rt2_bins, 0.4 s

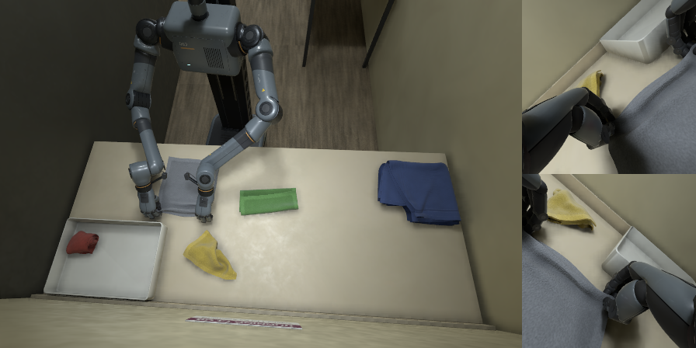R 730 -130 17, 0 2 -100, 99 16 0, 0, tips 18 45 119, 25 61 124, 6 62 123, -14 59 121. L 711 83 17, 1 0 -100, -100 2 -1, 0, tips 18 -46 118, 25 -61 123, 6 -61 123, -14 -60 121. Base. Camera 970 421 1196, -37 -10 -92, -16 99 -4

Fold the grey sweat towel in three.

0 126 128 129 128 128 128 255 128 130 127 128 127 128 128 127 128 128 127 128 126 128 128 128 130 128 255 128 127 127 127 130 128 128 130 128 128 129 128 128 128 128
